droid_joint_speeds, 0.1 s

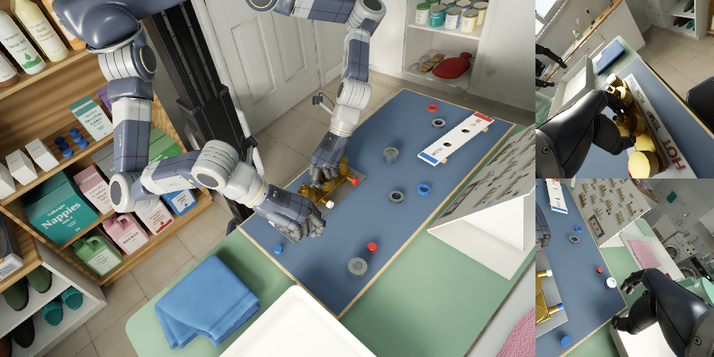R joints 46 48 -62 93 51 -76 -9, 542 -171 188, 0 0 -100, 82 57 0, 52, tips 15 13 124, 24 80 125, 6 80 126, -10 40 66, -21 39 60. L joints 42 62 -103 90 88 -50 -48, 416 42 81, 0 1 -100, -1 100 1, 41, tips 14 -19 124, 24 -77 126, 6 -75 125, -10 -42 57, -22 -42 51. Torso joints 706. Base. Camera 894 -387 780, -62 33 -71, 64 74 -22

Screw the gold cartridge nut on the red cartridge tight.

[0.00, 0.00, 0.00, 0.00, 0.00, 0.00, 0.00, 0.46, 0.000, 0.000, 0.000, 0.000, 0.000, 0.000, 0.000, 0.000, 0.000, 0.000, 0.000, 0.000, 0.000, 0.000, 0.000, -0.71, 0.07, 0.39, -0.85, 0.69, -1.16, -1.99, 0.72, 0.000, 0.000, 0.000, 0.000, 0.000, 0.000, 0.000, 0.012, 0.000, 0.000, 0.000, 0.000, 0.000, 0.000, 0.000, 0.000, 0.000, 0.000, 0.00]
